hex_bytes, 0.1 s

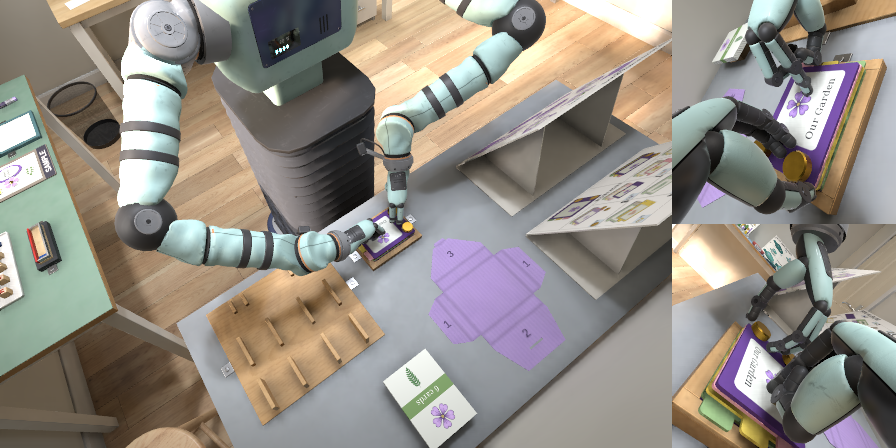R 18 787 412, 37 91 21, 79 -42 45, 0, tips 18 37 68, 14 42 105, 5 37 63. L 68 781 480, -1 100 1, -8 -1 100, 34, tips 12 -16 104, 20 -63 105, 6 -63 105. Base. Camera 819, -8 86 50, 100 9 0

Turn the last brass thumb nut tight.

800800800800800800FFF8008008008008008008008008008008008007FE808589A5B8007DE8007F58237F580081F800800800800
